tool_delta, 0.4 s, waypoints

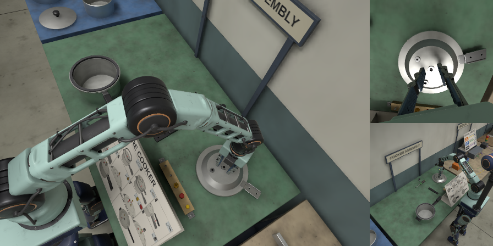R 250 853 304, 0 100 0, 80 0 -60, 40. Base. Camera 1767, 9 86 50, 99 -10 0

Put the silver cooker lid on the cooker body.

R500500500500500500460 B500500500
